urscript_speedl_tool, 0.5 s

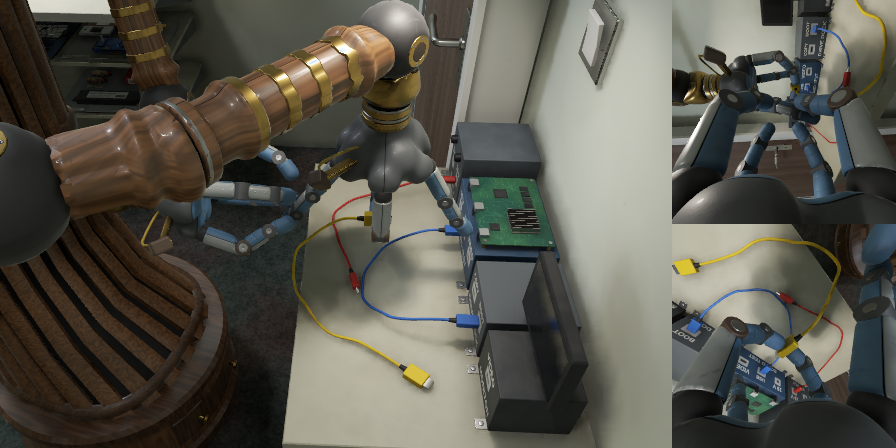R 62 577 600, 0 100 0, 5 0 100, 5, tips 0 -12 162, 130 0 170, 2 13 162, -123 0 175. L -70 531 607, 100 6 -4, -7 71 -70, 48, tips 0 34 178, 33 0 179, 0 -34 179, -33 0 179. Camera 679, 0 69 72, 100 0 0

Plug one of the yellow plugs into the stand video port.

speedl(in_tool([0.000, 0.000, 0.000, 0.00, 0.00, 0.00]), a=5) # right
rq_move(255) # right
set_thumb([0.000, 0.000, 0.000]) # right
set_index([0.000, 0.000, 0.000]) # right
set_middle([0.000, 0.000, 0.000]) # right
set_ring([0.000, 0.000, 0.000]) # right
speedl(in_tool([-0.004, 0.004, 0.145, -0.02, -0.03, 0.00]), a=5) # left
rq_move(210) # left
set_thumb([0.000, -0.013, 0.000]) # left
set_index([-0.015, 0.000, 0.000]) # left
set_middle([0.000, 0.015, 0.000]) # left
set_ring([0.014, 0.000, 0.000]) # left
